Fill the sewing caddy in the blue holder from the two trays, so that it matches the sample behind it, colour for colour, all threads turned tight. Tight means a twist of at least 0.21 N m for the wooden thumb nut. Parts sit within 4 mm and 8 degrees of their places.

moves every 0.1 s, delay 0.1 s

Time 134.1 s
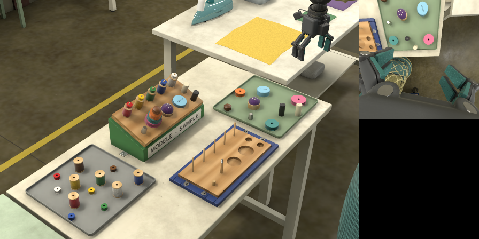C537 R613732661500600501584500554112e722653614

hold
R500498500
R500492500e500493500
R499485499e500485500
R499479499e500480500
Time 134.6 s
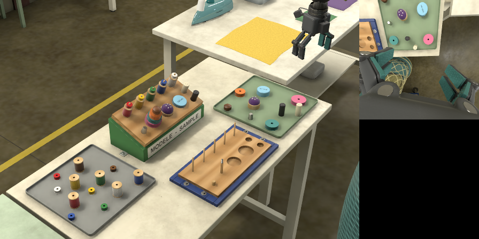C537 R613730661500600500584500554112e722652614

R500475499e500478499
R500474500e500477498
R500477500e500479499
R500480499e500480500
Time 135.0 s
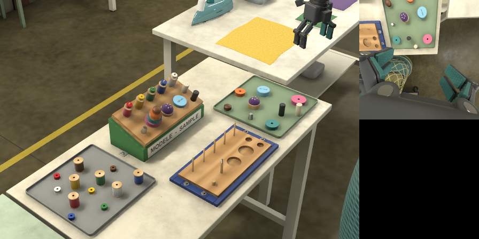C537 R613719661500600501584500554112e722642613

R500481499e500480500
R500481500e500480500
R499481500e500481501
R499480499e500480501
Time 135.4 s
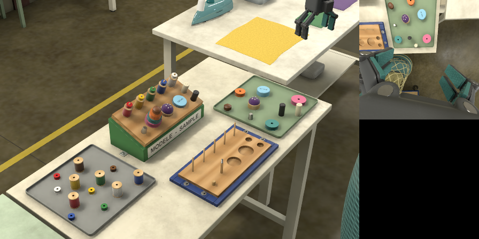C537 R613710661500600501584500554112e722633613

R500479499e500479500
R500479500e500479500
R500482500e500480501
R499489500e500484502
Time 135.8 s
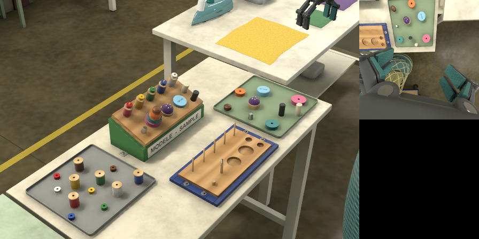C537 R613701661500600501584500554112e722624613

hold
hold
hold
R500498499
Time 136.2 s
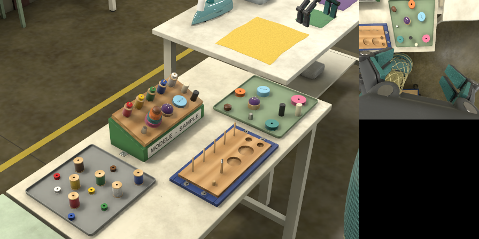C537 R613700661500600501584500554112e722620614

hold
hold
B500500505
B500500513
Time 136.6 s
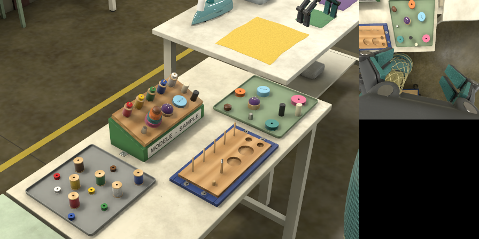C537 R613699661500600501584500554112e722620614

B501500521
R497500499 B501500528
B501500536
B501500544
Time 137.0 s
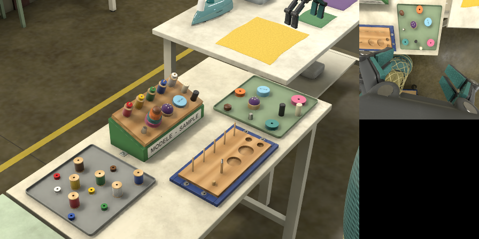C537 R599699657500600500580500560112e713620618

B501500550
B502500557
R498500499 B502500563
B502500568
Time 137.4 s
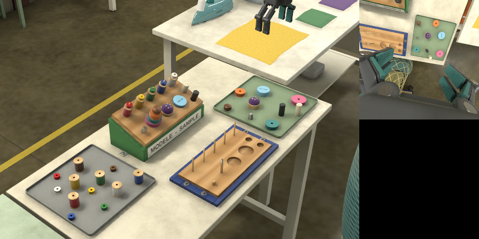C537 R571699647499600500569500572112e691620626

B502500572
B502500576
B502500577
B502500579
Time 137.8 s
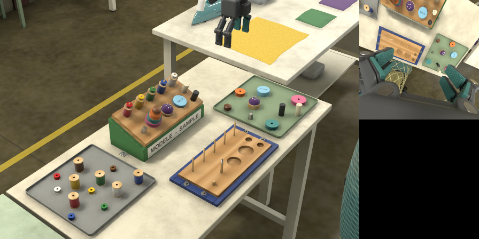C537 R535699625500600500551500586112e657620632

R500499499 B503500581
B503500581
B502500580
B502500579
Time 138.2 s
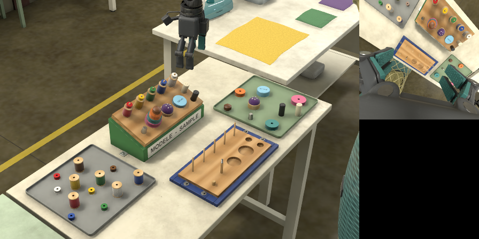C537 R502699592500600500528500596112e620620629

B502500576
B502500573
B502500569
B502500565
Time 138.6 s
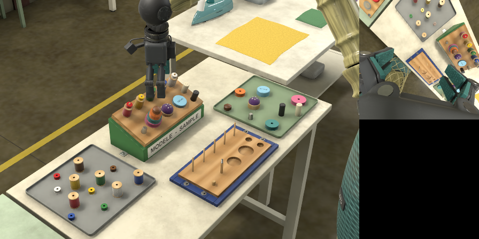C537 R480699555500600500505500600112e585620618

B502500559
B502500553
B502500546
R501500501 B501500539
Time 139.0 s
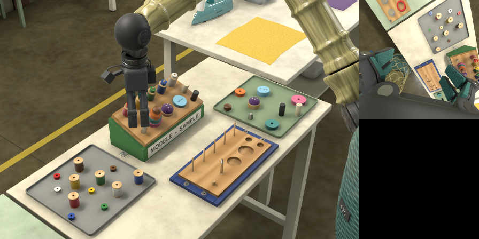C537 R469699524499600500488500599112e560620604

B501500532
R501499501 B501500524
B500500516
R500499501 B500500507
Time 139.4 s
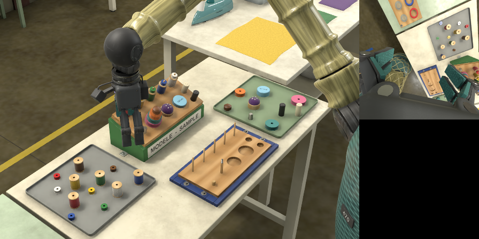C537 R466699508499600500479500598112e548620594

R501499501
hold
hold
hold
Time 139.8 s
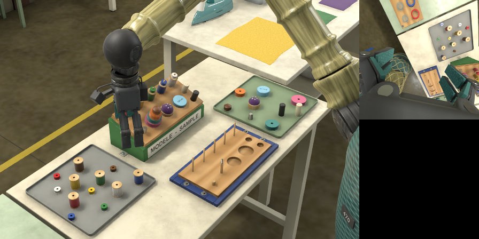C537 R466699507499600500478500598112e547620593

hold
R497504502
R491510505
R485516509
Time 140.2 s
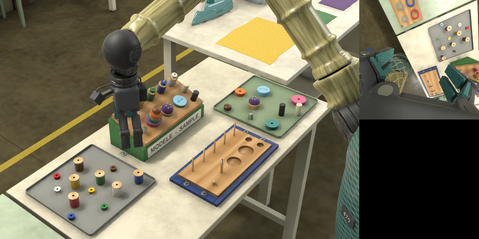C537 R465701508499600500478500598112e547620594

R481522512
R476528515e485516503
R472533517500500500484e481519503
R470535518e481519502
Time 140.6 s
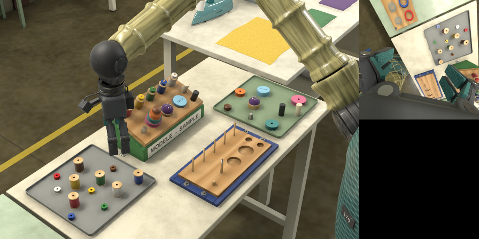C537 R455711514500600500478500598112e541625594

R470536519500500501472e482519501
R471536518e482520500
R472536518500499501483e481521499
R472538518e481522498
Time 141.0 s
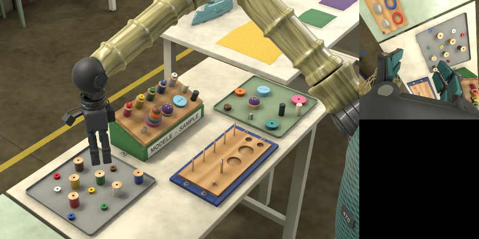C537 R442727523500600500478500598078e533634594

R472539517500500500483e481522497
R473538516e481523497
R474539516501500501486e481523496
R475540515e482524496
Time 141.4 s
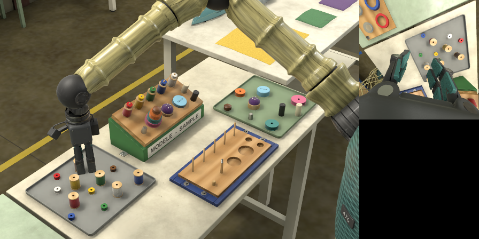C537 R429745531501600500477500597050e524644593

R477540514e482525495
R479542513e483525495
R481541511e484525495
R486537508
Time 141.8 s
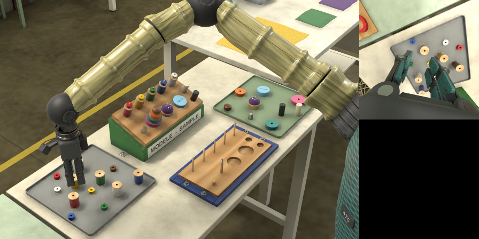C537 R419764537501600500478500597043e516656591

R491532505500499501500
R495523502
R498516501
R500510500
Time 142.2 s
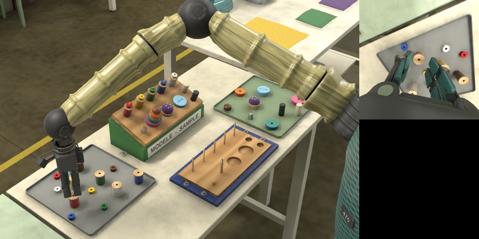C537 R415777540500600500477500597043e510664589

R500505499
R500501499
hold
hold
hold
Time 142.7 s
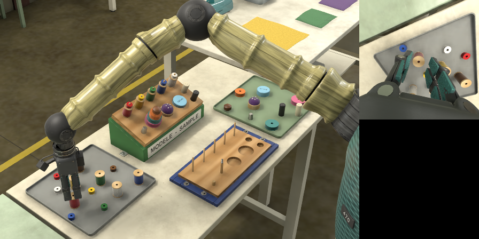C537 R415779540500600500477500597043e510665588

hold
R501499499
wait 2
R500499499
hold
R500501499
R501507499
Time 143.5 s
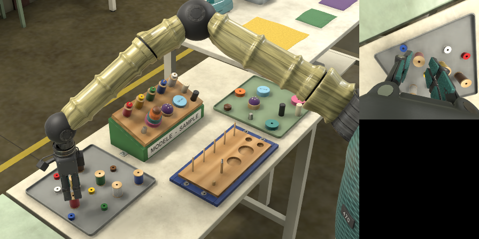C537 R415779539500600500477500597043e510665588

R501513499
R500516500e496511500
R500516500
R501512500
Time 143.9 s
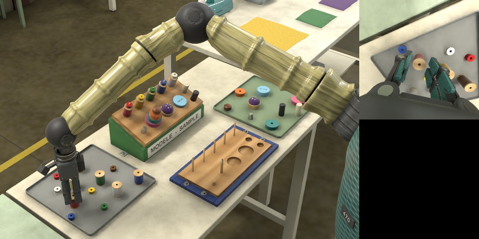C537 R415784539500600500477500597043e508668588

R501506499
hold
hold
R500500500500500500460
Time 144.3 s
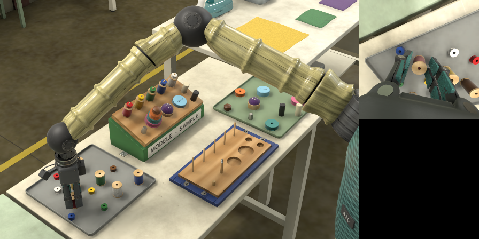C537 R415787539500600500477500597043e508669587

R500500500500500500460
R501499499500500500462
R501499499
R500498500
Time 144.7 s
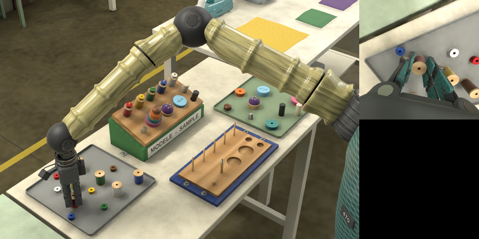C537 R415787539500600500477500597029e508669587

R500493500
R501486500
R505477500
R509470502e512484511
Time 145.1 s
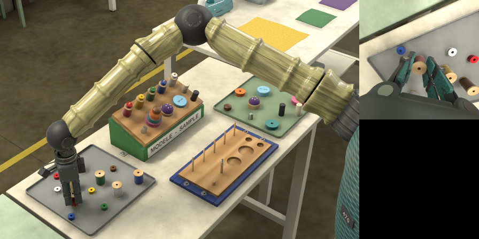C537 R415785539500600500477500597029e508668588

R519467507e519479519
R530468511e525476525
R538472513e529478530
R543479514e531481531
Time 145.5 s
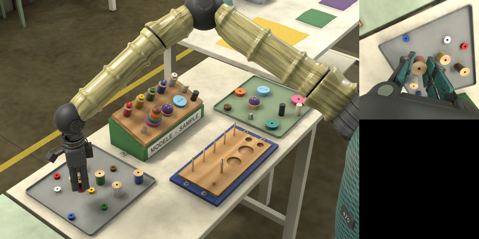C537 R424771542499600500477500597029e517658596

R545486516e532485531
R546490517e532489531
R547493517e533492532
R547495516e533495531
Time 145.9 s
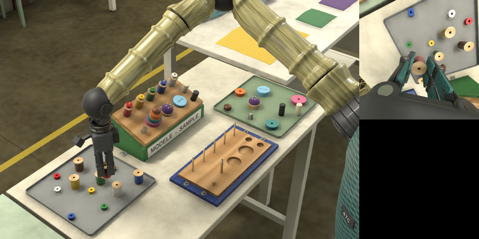C537 R443764549499600500477500597029e532651610

R548497516e534498531
R548498517e535501531
R548499517e536504531
R547500517e536507530
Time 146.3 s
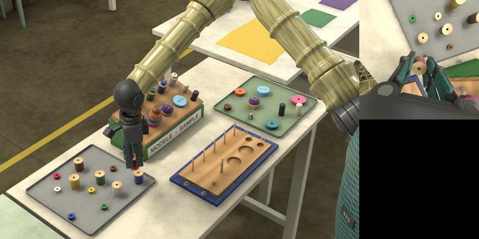C537 R464763557499600500477500597029e548650624

R547501517e538509530
R545501516e537511528
R532500511e526508518
R515500505e512503508
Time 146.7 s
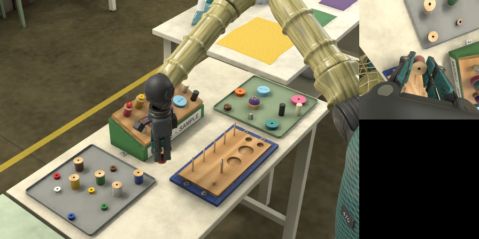C537 R485763564499600500477500597029e565655638

R508501502
R507500502
R509500503
R509500503
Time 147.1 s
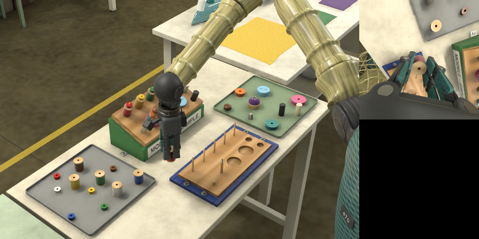C537 R490763566500600500477500597029e569656641

R508500502
R508500502e506493499
R509500501500500499500e503473487
R510500500e499449470
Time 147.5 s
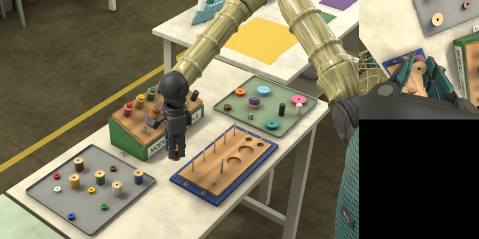C537 R494764567500600500477500597029e573655642

R508499502e497437457
R512498505e503447462
R519499507e507453464
R522501509500500501500e506456462
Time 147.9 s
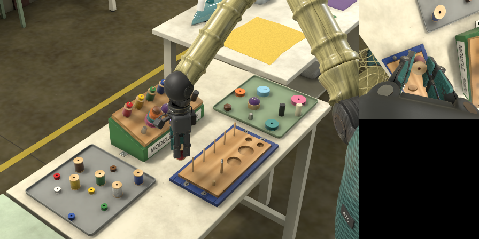C537 R498764569501600500477500597029e572632627

R518502508e503466467
R514503504e501479477
R509503502e498487483
R505503502e497491488
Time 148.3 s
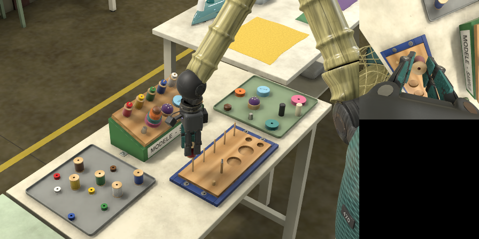C537 R506765572500600500477500597029e574617613

R502501501e498496494
hold
hold
hold
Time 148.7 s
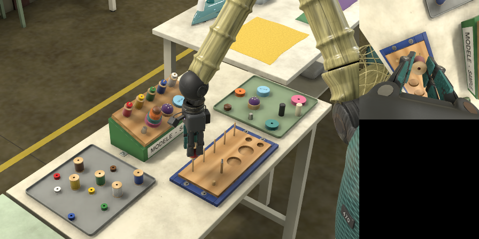C537 R507766572500600500477500597029e573615610

R499502501e497498495
R499504502e493496490
R499504501e492495489
R500504500e492495489
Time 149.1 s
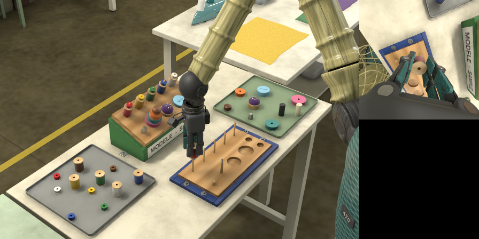C537 R507767573500600500477500597029e572614607

R501504500
R501505500
R500507500
R500509499
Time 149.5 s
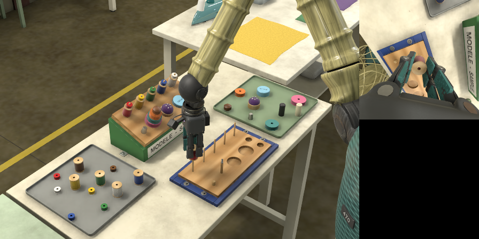C537 R507769573500600500477500597029e569613604

R500513499
R500517500
R500520500
R501521500e479508493
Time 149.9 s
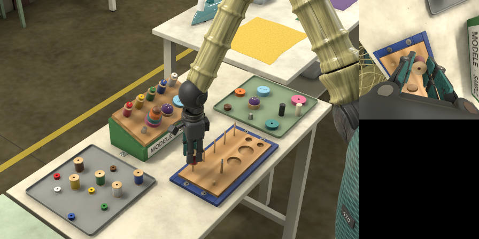C537 R507775573500600500477500597029e563615602

R501517499e483507495
R500512499e488505495
R500506500e493503496
R500503500e497501498
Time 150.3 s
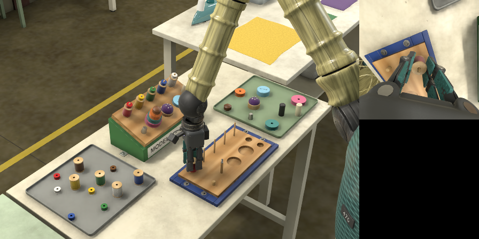C537 R507783573500600500476500597029e555618600

Re498500499
hold
hold
R501500499
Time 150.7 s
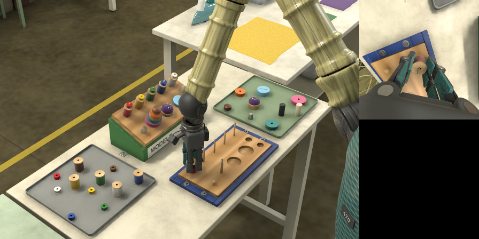C537 R507783573500600500477500597029e554619599

R501500499500500500510
R500500499500500500509
R500500500
hold
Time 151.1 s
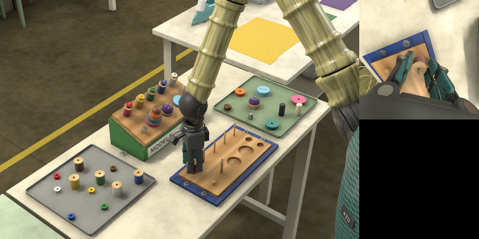C537 R507784573500600500476500597039e554618599

R500499500
R500493499
R500486499
R501477499e523492510
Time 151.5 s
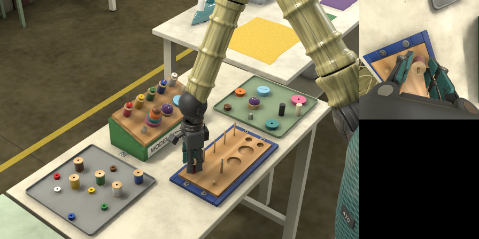C537 R507782573500600500477500597038e555618599

R498471499e528492512
R482475497e515498510
R465483494e497507507
R454492493e483513503
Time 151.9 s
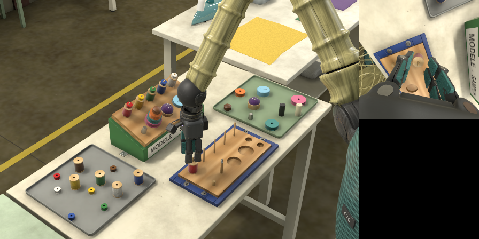C537 R504772573499600500477500597038e564615604

R451497493e476516500
R452498492e473517498
R452498492500500500503e472517496
R451499492e472517494
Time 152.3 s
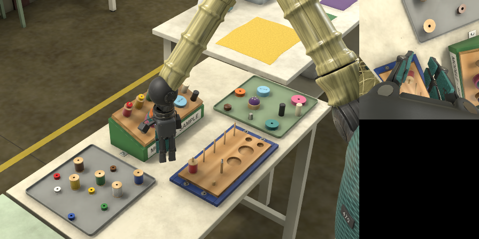C537 R483769570501600500477500597038e555622604

R450500492500500501500e472518492
R451500492e473518491
R451500492e472519490
R451501492e472519488
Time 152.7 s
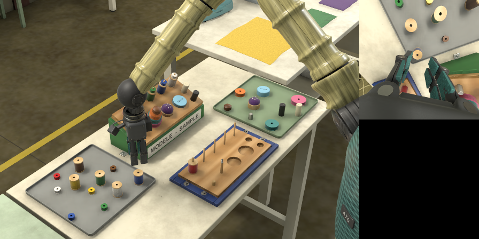C537 R461769566501600500477500597041e542630601

R450502492500500501503e471520486
R451503492e471521485
R451504492e472522484
R452506492e472525482
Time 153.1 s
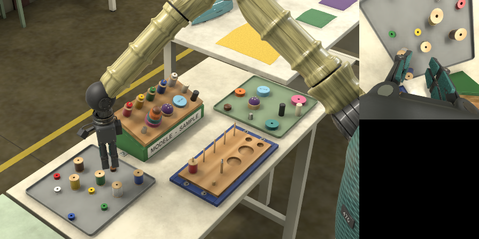C537 R439769563501600500477500597044e528639595

R454508493
R462511494
R470512495
R480512496
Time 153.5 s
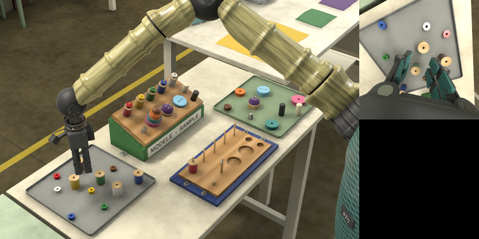C537 R419773560501600500477500597044e516651587

R489512497
R496509499
R498505500
hold
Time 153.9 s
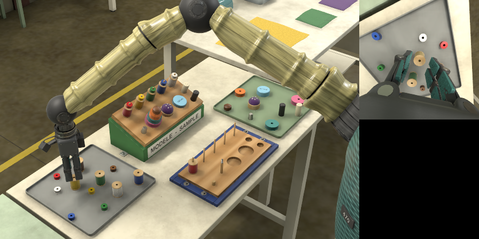C537 R413778559501600500477500597044e511656583

hold
hold
R501506500
R501513500
